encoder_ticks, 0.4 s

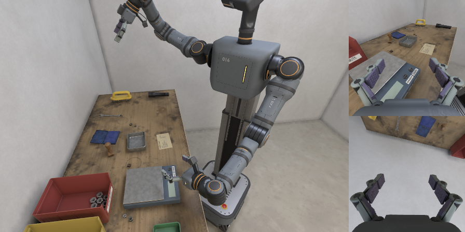R joints 47 104 112 83 -109 -138, 373 -519 548, 44 -44 -78, 59 80 -12, 106. L joints 32 -4 56 74 -96 85, 543 -39 123, -15 -96 -22, -99 16 -3, 106. Torso joints 825. Camera 935 306 766, -62 -52 -59, -63 78 -3
2577,3231,3322,2996,810,480,106,2417,2004,2684,2891,953,3015,106,825

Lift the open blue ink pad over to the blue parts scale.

2577,3232,3322,2997,811,480,106,2421,1991,2668,2886,952,3025,106,825
